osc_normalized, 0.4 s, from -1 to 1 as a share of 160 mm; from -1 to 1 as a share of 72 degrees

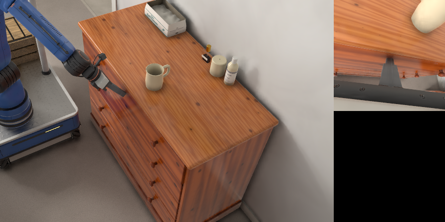R 798 351 117, 26 62 -74, 96 -8 27, 0. Camera 1911 -228 1427, -53 40 -75, 54 84 7

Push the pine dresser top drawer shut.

[-0.002, 0.015, 0.000, 0.000, 0.000, 0.000, 1.00]
